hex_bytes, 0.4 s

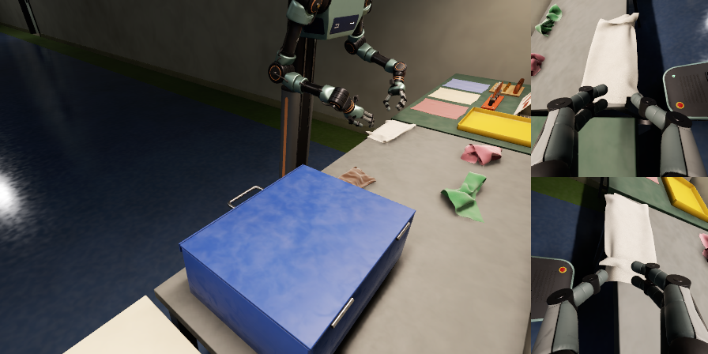R 472 574 1372, 68 65 34, 68 -41 -61, 32, tips 0 -25 145, 12 24 147, -12 24 147. L 685 574 1602, -25 65 -72, -69 41 60, 32, tips 0 25 145, 12 -24 146, -12 -24 146. Base. Camera 1458, 0 54 84, 100 0 0

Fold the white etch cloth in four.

80A800767800800800BE980080080080080080080080080080380876E800800800BD9800800800800800800800800800800800800
